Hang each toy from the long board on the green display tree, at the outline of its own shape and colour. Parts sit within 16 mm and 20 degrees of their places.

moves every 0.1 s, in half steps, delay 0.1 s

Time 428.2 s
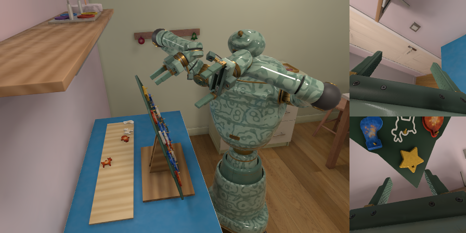C529 R470595501420548465536493407073e477567578 L512574419428515433489594533110e616590434

R447476557503470475500e452592590
R433490556507472476500e462594576
R419508553509474477500e475586561
R413528542512474481500e481578545
R412548530515476486500e486566530
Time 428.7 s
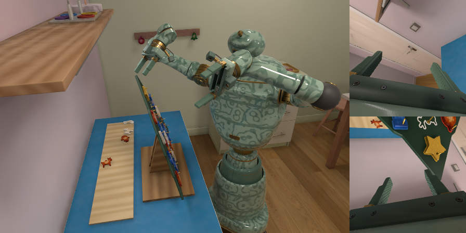C529 R453592515445567450557486419073e466590601 L512574419428515433489594533110e616590434

R417566514518480488500
R427578502516482490500
R437588492515484495500
R446594485515486495500
R452596480515488495500
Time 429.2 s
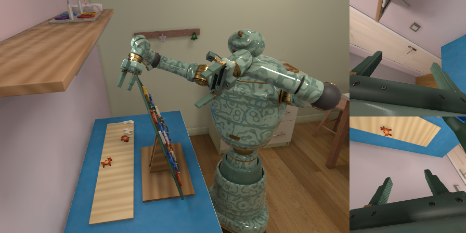C529 R433612516461579452570491429073e463603606 L512573419428515433489594533110e616590434

R457600475514488497500
R461600474512488497500
R464600475510488498500
R464602475510488498500e493512477
R464602475510486498500
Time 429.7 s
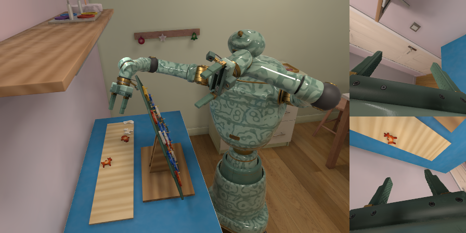C529 R421640510470586458577496437073e460609601 L512573419428515432489594533110e616590434

R463600480508488498500
R463602482508488498500
R462602484508488498500
R460600486508488498500
R461602490508486498500
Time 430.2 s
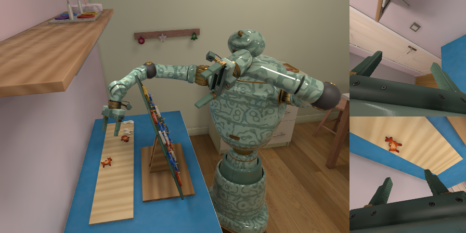C529 R410668505478590462584498446073e457614591 L512574419428515432489594533110e616590434

R463602490507486496500
R465598491507486496500
R470592494508486498500
R476578495508488498500
R485560495508490498500
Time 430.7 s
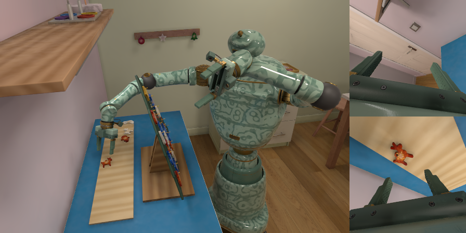C529 R400694503485593466590498457073e456625576 L512574419428515432489594533110e616590434

R493538495504492499500
hold
hold
hold
hold
